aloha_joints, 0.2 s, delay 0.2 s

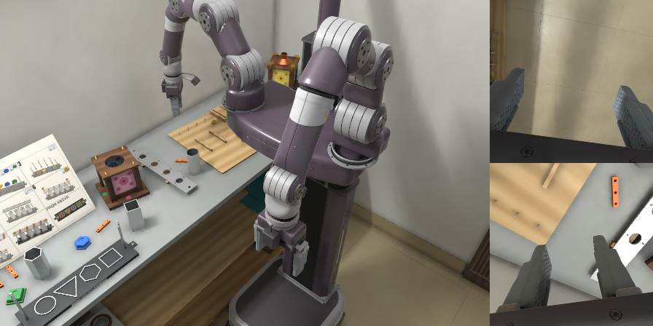R joints 99 40 36 80 2 24 -49, 2 -591 197, 1 0 -100, 77 63 1, 46. L joints 4 10 34 106 0 30 -4, 388 207 332, 0 0 -100, 0 100 0, 94. Torso joints 905. Base. Camera 874 542 1108, -57 -51 -65, -66 75 -1
[0.061, 0.178, 0.597, 1.845, 0.000, 0.523, -0.061, 1.00, 1.720, 0.692, 0.636, 1.398, 0.027, 0.416, -0.859, 0.49, 0.905, 0.000, 0.000, 0.000]

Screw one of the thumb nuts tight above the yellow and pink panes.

[0.060, 0.178, 0.597, 1.845, -0.001, 0.522, -0.059, 1.00, 1.971, 0.791, 0.564, 1.272, 0.012, 0.512, -1.375, 0.49, 0.905, 0.000, 0.000, 0.000]
